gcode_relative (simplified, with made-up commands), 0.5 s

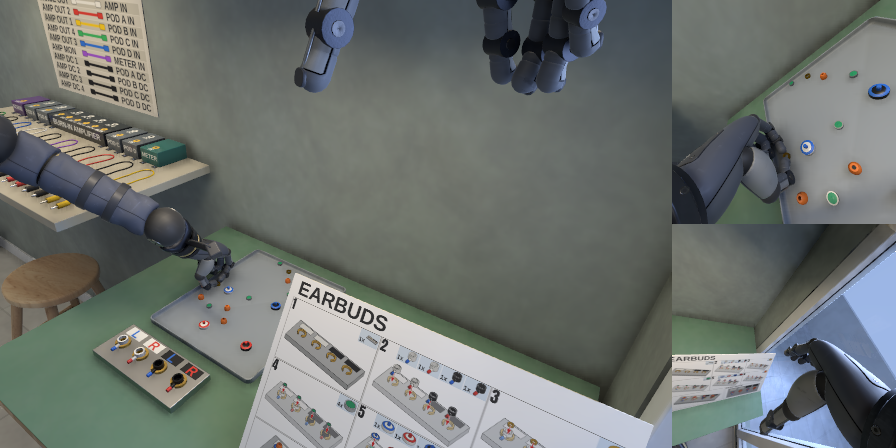R 480 -100 582, 0 0 -100, 100 0 0, 96, tips 15 -12 123, 21 106 124, 4 106 125, -13 107 122, -28 104 102. L 420 516 2, 0 0 -100, -76 -64 0, 0, tips 18 -34 106, 19 -56 107, 7 -43 71, -10 -40 63, -21 -39 57. Base. Camera 350 -301 618, 34 80 -49, 93 -37 6

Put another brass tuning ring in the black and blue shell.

T2 G91 G1 X-2.0 Y-3.6 Z19.1 A0.1 B-0.2 C0.2 S0.0
T2 M100 (thumb) -0.3 -1.4 0.1
T2 M100 (middle) 0.0 -0.1 -1.0
T2 M100 (ring) 0.1 -0.9 -0.7
T2 M100 (little) -0.2 -1.1 -1.6
